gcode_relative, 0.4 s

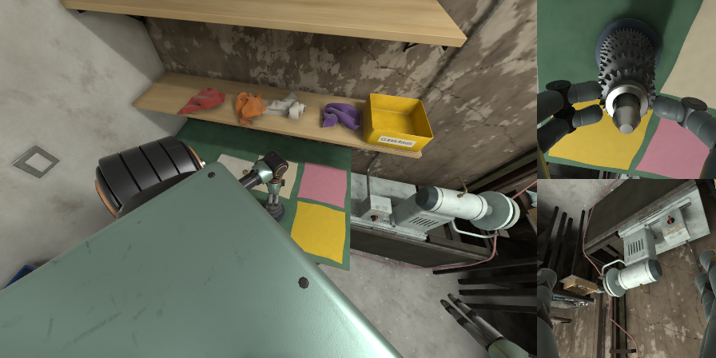R 418 -328 1162, 57 1 -82, 0 100 1, 126, tips 0 -75 146, 12 74 147, -12 74 147. L 360 316 967, -1 -1 -100, 71 70 -1, 41, tips 0 30 130, 12 -28 131, -12 -28 131. Base. Head 49 57. Camera 98 51 1691, 36 41 -84, 75 -66 0

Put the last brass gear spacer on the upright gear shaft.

T2 G91 G1 X-1.0 Y0.8 Z9.4 A0.1 B-0.7 C0.0 S42.3
